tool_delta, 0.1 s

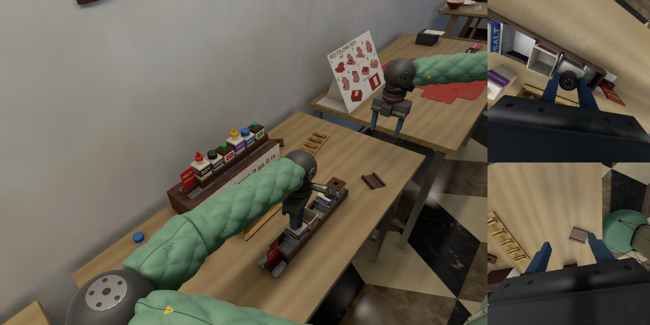R 441 625 875, 0 100 0, 74 0 -67, 70. L 94 705 563, 0 100 0, -50 0 -87, 34. Camera 807, -6 64 77, 100 9 0

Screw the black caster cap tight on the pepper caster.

R500500500 L500500500500500556496
